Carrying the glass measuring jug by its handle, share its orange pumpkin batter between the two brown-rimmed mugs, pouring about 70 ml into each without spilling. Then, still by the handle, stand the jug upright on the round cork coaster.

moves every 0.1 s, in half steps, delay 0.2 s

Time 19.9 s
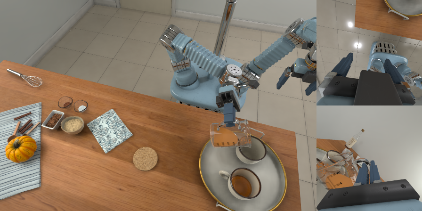C555 R553639330476493403451415518010e512639445 L627650374500600500405500532094e651631439

hold
hold
hold
hold
hold
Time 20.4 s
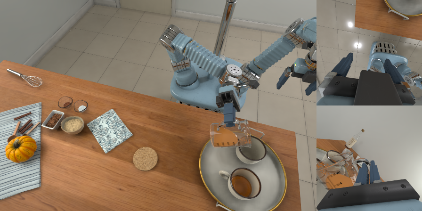C555 R553639330476493403451415518010e512639445 L627650374500600500405500532094e651631439

hold
hold
hold
R506488498501498512500
R513482491504498522500
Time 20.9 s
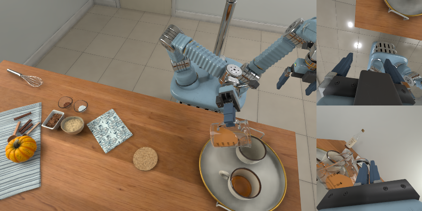C555 R553639330476493403451415518010e512639445 L627650374500600500405500532094e651631439

R519480490504500526500
R524480494504500524500
R518484499503500518500
R510486501501500510500
R504490502500500506500
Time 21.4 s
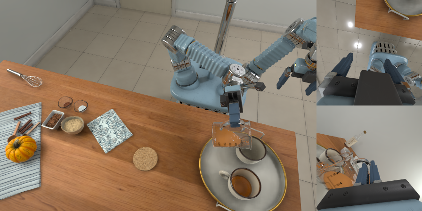C555 R557635327478492403468406514010e515639443 L627650374500600500405500532094e651631439

R506490502500500506500
R506490502500500506500
R506492502501500508500
R504492502500500506500
R504492502500500506500e497504492
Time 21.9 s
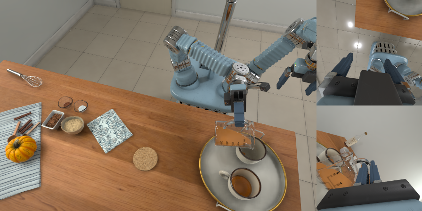C555 R559634327478492403474404513010e517639442 L627650374500600500405500532094e651631439

R504492502500498506500e497504492
R504494502500500506500
R504492502498500504500
R504492502500500504500
R502492502500500504500
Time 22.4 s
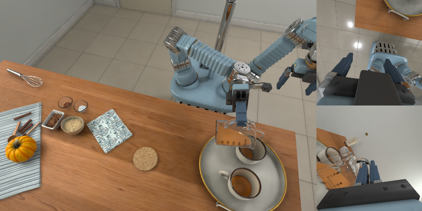C555 R561633327479492403480403512010e517640441 L627650374500600500405500532094e651631439

R504492502500500504500
R504494502500500504500
R502494502500500504500
hold
hold
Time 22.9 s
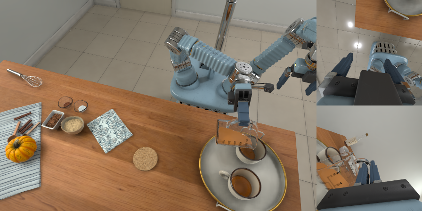C555 R562633326479492402483402511010e518640441 L627650374500600500405500532094e651631439

hold
hold
hold
R504494502498500504500
R508492501501500508500
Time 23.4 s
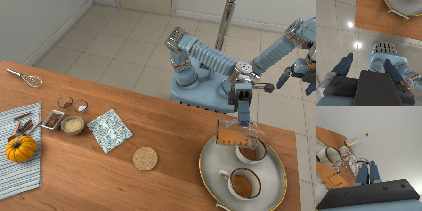C555 R562632326479492402484402511010e518640441 L627650374500600500405500532094e651631439

R508492501501500508500
R506492502501500508500
R508492501501500508500
R508492501501500508500
R504494502
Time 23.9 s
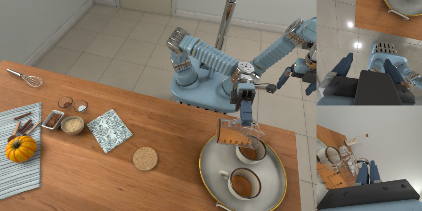C555 R564632326480492402490401510010e520640440 L627650374500600500405500532094e651631439

R498496502500500500500
R490498503497500492500
R480502506497500484500
R469508508494500474500
R461512511493500466500
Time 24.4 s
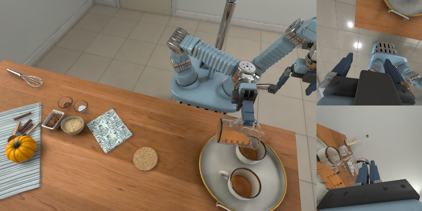C555 R564632326480492402488401511010e519640441 L627650374500600500405500532094e651631439

R459514511491500465500
R461516511491500463500
R463516509493500462500e472504506
R465512509493500464500
R470504506494502470500
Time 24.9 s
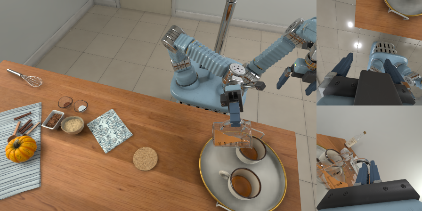C555 R554636328478493403458411516010e512639444 L627650374500600500405500532094e651631439

R479498508494502474500
R484498505494500478500
R484498505495500482500
R482498503497500484500
R480498504497500482500
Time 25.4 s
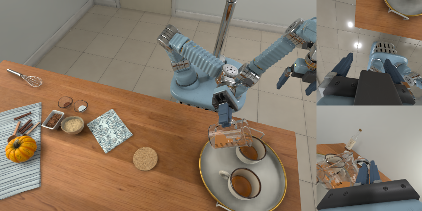C555 R548639329476494403437425521010e508639446 L627650374500600500405500532094e651631439

R476498502497500482500
R470500502497502482500
R454500502496504478500
R436498501496504472500
R414502501494504468500e463502521
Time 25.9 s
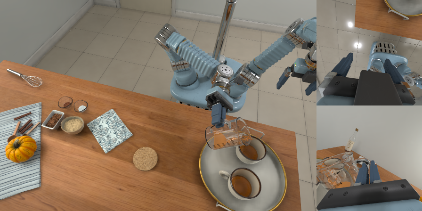C555 R541640329474496403426437523010e505639448 L627650374500600500405500532094e651631439

R398504500493506466500
R388510499493508466500
R388512501492510469500
R386516501492510471500
R388516501492510473500
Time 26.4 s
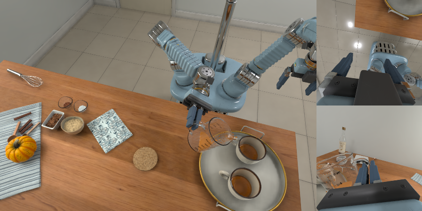C555 R516642328468499405412463530010e496639455 L627650374500600500405500532094e651631439

R390522502490510473500e467512513
R390526504488512473500e465516509
R392532504488512473500
R396536506488512473500
R398544506488512475500
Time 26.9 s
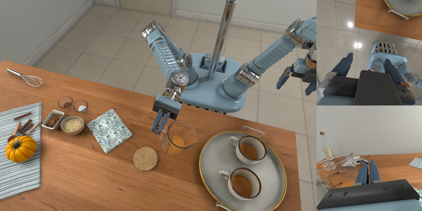C555 R486649328460500409409489540010e488642459 L627650374500600500405500532094e651631439

R406550507490514479500
R432558505493514486500
R458562503496510494500
R482552503e477526486
R494538502500502500500
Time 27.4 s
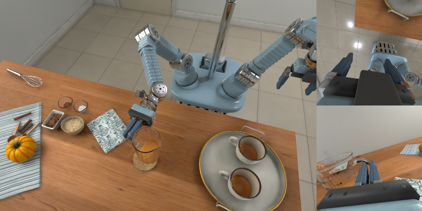C555 R464662329450501413414508550010e482647458 L626650374500600500405500532094e651631439

R500520502
R502508502
hold
hold
hold
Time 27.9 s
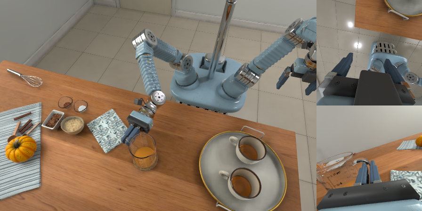C555 R462672329448500415415508552010e479651456 L627650374500600500405500532094e651631439

hold
R502498502500500500515
hold
hold
hold
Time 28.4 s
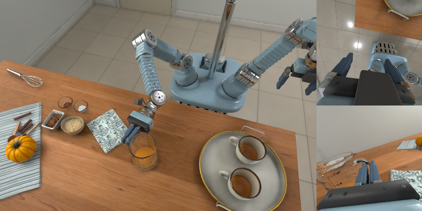C555 R462672329448500415415508552023e479651456 L627650374500600500405500532094e651631439

hold
R505496510
R511496519
R521496537
R530496552
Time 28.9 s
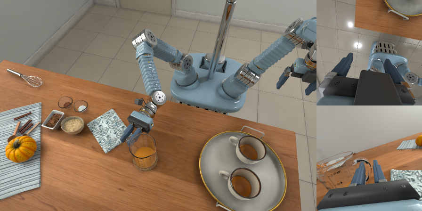C555 R463672330448501415415508552025e479649457 L627650374500600500405500532094e651631439

R537492563
R541490567500500500540
R539486565500500498540
R534484558500500498540
R523484540500500500540
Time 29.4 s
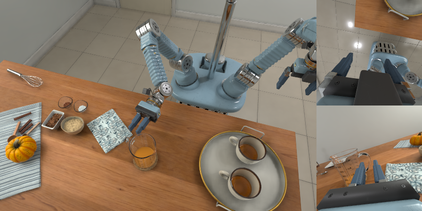C555 R472671345448500414415508552039e486640470 L627650374500600500405500532094e650631438

R514484525500500500533
hold
R502494504
hold
hold
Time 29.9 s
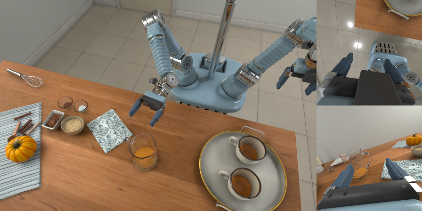C555 R476668353448501414415509551094e491637475 L627650374500600500405500532094e650631438

hold
hold
hold
R502498502
hold
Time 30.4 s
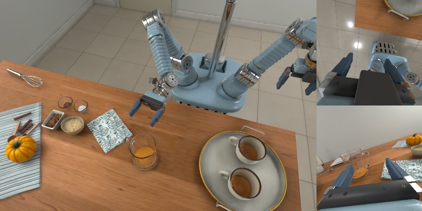C555 R476668353448501414415509551094e491637475 L627650374500600500405500532094e650631438

R502496500
hold
hold
hold
hold
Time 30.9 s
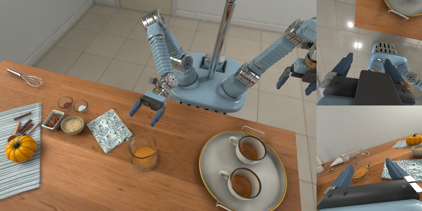C555 R476668352448501414415509551094e491637475 L627650374500600500405500532094e650631438

R500498502
hold
hold
hold
hold
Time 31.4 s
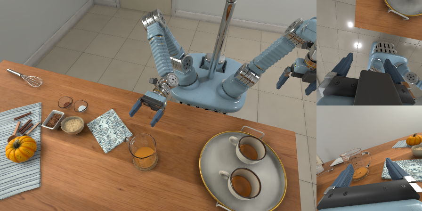C555 R476668353448501414415509551094e491637475 L627650374500600500405500532094e650631438

hold
hold
hold
hold
hold
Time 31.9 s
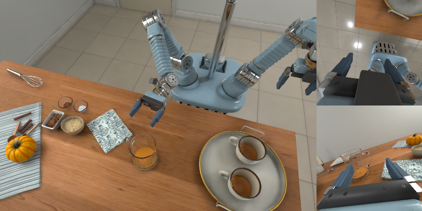C555 R476668353448501414415509551094e491637475 L627650374500600500405500532094e650631438

hold
hold
hold
hold
hold
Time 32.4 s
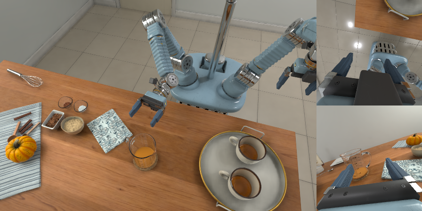C555 R476668353448501414415509551094e491637475 L627650374500600500405500532094e650631438

done
